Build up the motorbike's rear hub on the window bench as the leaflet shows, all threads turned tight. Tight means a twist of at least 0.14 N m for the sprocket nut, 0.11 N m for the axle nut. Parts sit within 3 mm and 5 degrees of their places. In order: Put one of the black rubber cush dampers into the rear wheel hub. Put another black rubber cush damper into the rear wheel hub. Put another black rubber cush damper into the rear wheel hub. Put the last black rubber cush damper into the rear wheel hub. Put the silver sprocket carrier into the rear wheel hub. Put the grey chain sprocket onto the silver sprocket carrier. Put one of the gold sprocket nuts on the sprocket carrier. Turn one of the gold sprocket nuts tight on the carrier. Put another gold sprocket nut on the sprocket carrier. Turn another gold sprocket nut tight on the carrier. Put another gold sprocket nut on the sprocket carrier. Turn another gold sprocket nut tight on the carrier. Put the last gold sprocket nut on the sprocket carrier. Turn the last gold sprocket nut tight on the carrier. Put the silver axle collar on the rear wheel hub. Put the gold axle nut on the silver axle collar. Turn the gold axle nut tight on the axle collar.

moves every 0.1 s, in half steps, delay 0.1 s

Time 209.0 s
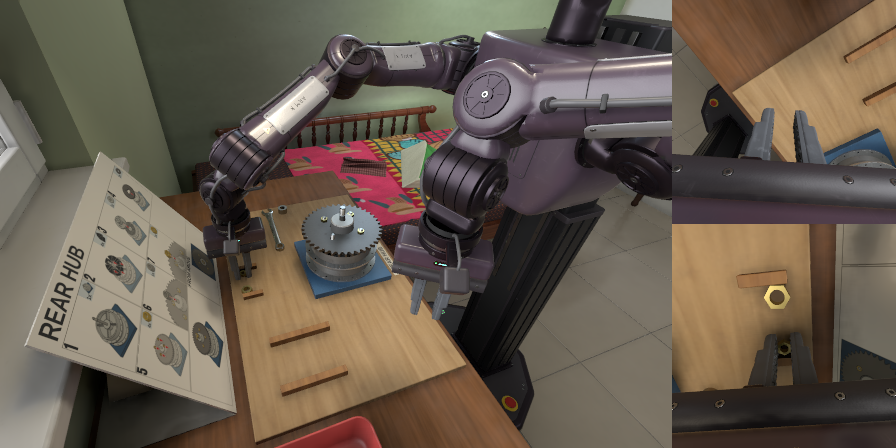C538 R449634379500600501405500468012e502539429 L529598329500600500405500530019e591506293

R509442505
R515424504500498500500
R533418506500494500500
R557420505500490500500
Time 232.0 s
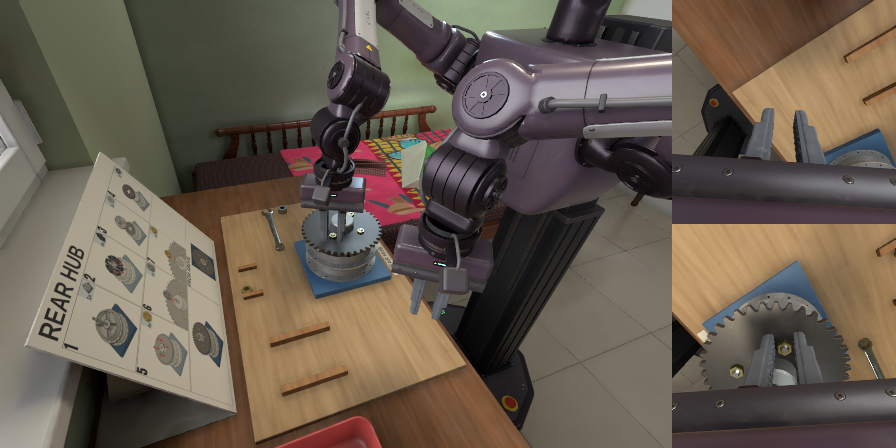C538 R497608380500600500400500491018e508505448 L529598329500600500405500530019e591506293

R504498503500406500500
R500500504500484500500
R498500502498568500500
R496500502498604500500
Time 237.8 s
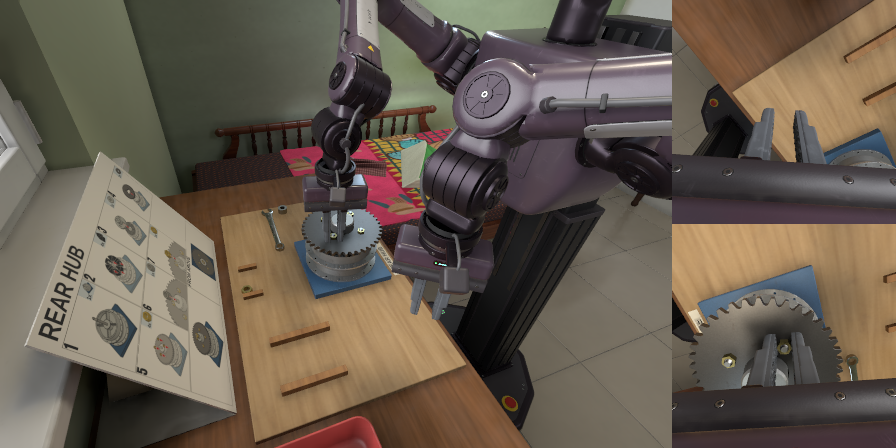C538 R496608380500600500400500509014e506507449 L529598329500600500405500530019e591506293

R497498504500608500500
R497498504500608500500
R497498504500610500510e487524506
R497498506500610502504
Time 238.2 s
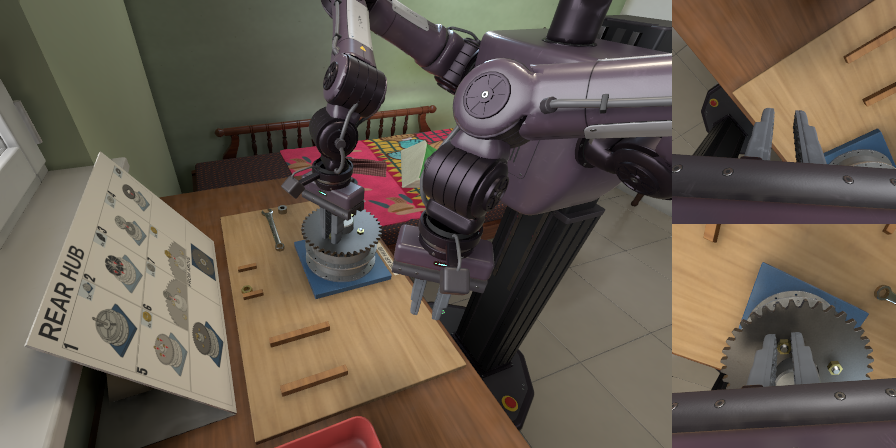C538 R496608381501600500440500580014e503513451 L529598329500600500405500530019e591506293

R499498506500594502500
R499498504500516500500
R500498500500432500500
R504500500500396500500e515474488
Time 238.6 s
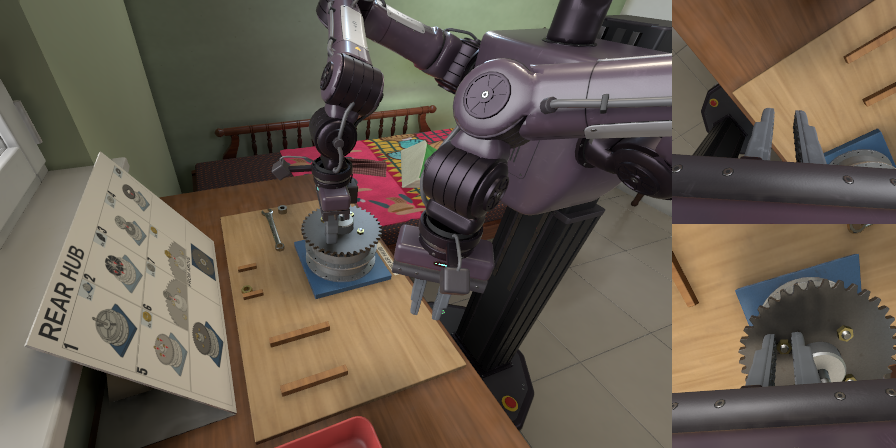C538 R495608381500600500471500596021e502515451 L529598329500600500405500530019e591506293

R506500499498390500500
R506498499498392500500
R506498499500392500500
R506500501500390500500e518472484
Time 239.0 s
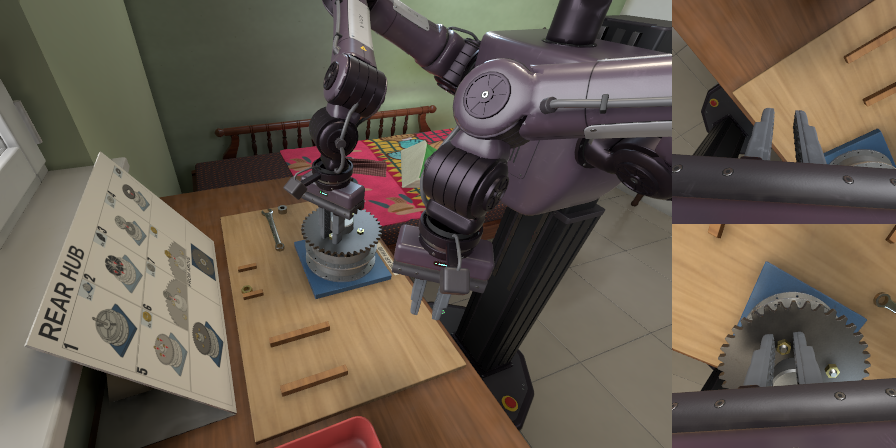C538 R496608380500600500410500543018e505509449 L529598329500600500405500530019e591506293

R506498501500390500489
R506498503500392500500
R507500505500400500500
R502498504498438500500
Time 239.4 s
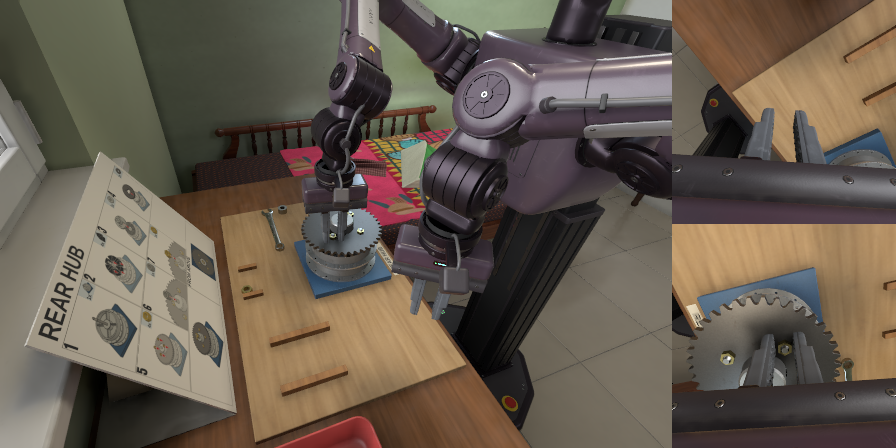C538 R497608380500600500408500462013e510503447 L529598329500600500405500530019e591506293

R502498504
R502498504500498500500
hold
hold
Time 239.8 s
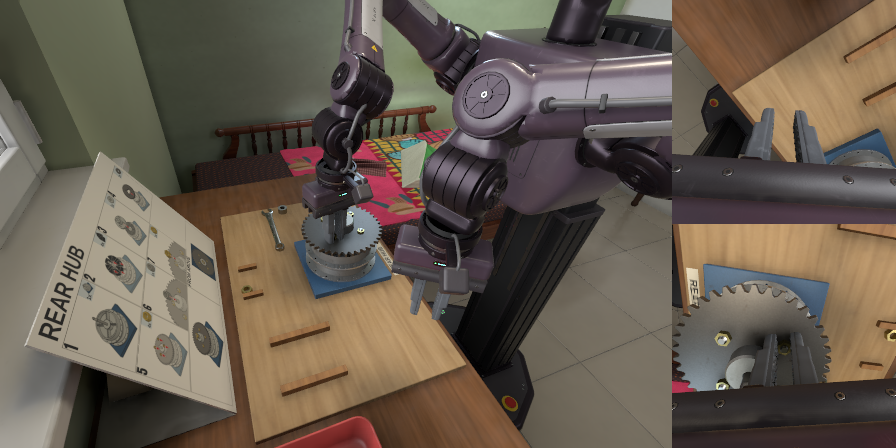C538 R497608380500600500416500446012e510502447 L529598329500600500405500530019e591506293

hold
R500498502500546500500
R498498502500592500500
R496498502500608500500
R496498502500608500500e483526506
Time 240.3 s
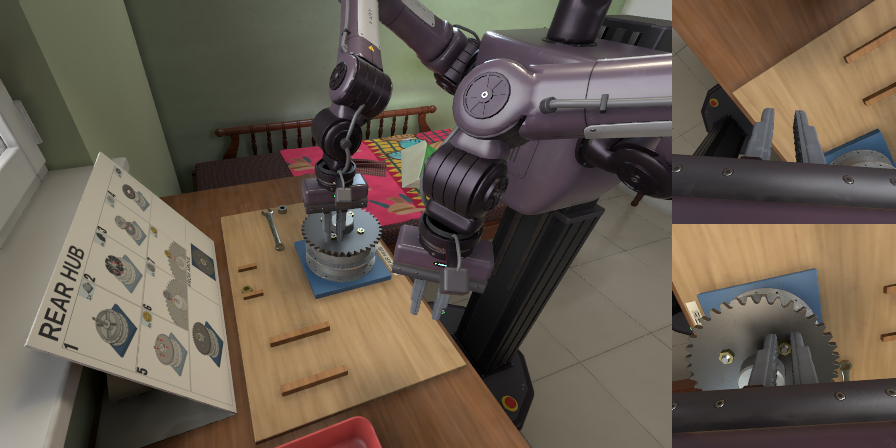C538 R496608380500600500400500498012e507507449 L529598329500600500405500530019e591506293

R497498504498608500500
R497498504498610500500
R497498504500610500500
R499498506500608500510e488522501
